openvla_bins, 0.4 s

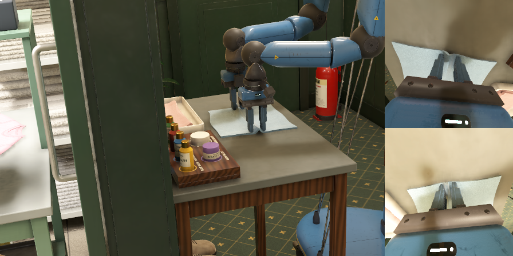R 152 -76 1975, 8 93 35, 98 -14 15, 17. L 193 -4 1774, 7 93 35, -98 13 -15, 27. Base. Camera 649, -7 -93 -35

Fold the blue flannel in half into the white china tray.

128 128 128 128 127 129 24 128 128 128 128 128 128 24 128 128 128
